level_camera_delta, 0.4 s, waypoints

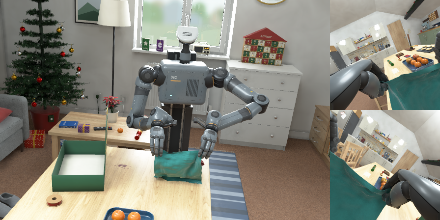R 27 735 1439, 5 90 -43, -9 -43 -90, 0, tips 14 46 121, 24 55 124, 6 58 125, -13 51 121. L 225 721 1429, -28 87 -39, 0 41 91, 0, tips 14 -47 120, 24 -54 124, 6 -55 124, -13 -49 121. Base. Camera 917, 2 34 94, 100 -7 0

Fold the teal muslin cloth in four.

R497517465500499500500t506522489i499484493m500489495r500500500 L497517464500500500500t506479489i499516493m500509496r500500500 B500500500
